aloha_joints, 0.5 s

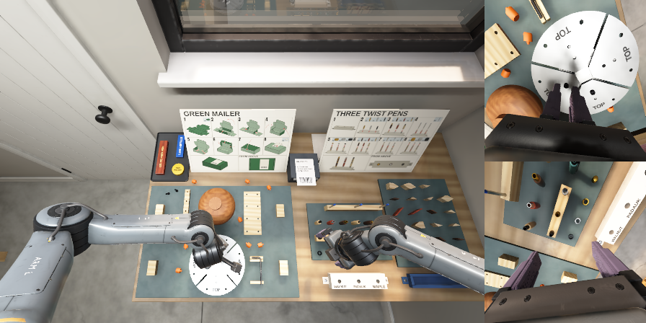R joints 20 66 -71 119 -55 -42 3, 219 -299 990, 0 0 -100, -86 -51 0, 94. L joints 44 27 -103 106 -65 -49 -148, 209 93 953, 0 0 -100, -76 65 0, 20. Torso joints 786. Base. Head 0 69. Camera 216 0 1813, 36 0 -93, 0 -100 0
[0.767, 0.476, -1.800, 1.854, -1.136, -0.847, -2.576, 0.21, 0.348, 1.156, -1.236, 2.080, -0.955, -0.736, 0.055, 1.00, 0.786, 0.000, 0.000, 0.000, 0.001, 1.200]

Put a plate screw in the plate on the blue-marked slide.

[0.651, 0.539, -1.615, 1.848, -1.197, -0.894, -1.874, 0.17, 0.348, 1.155, -1.236, 2.079, -0.956, -0.736, 0.055, 1.00, 0.786, 0.000, 0.000, 0.000, 0.001, 1.200]
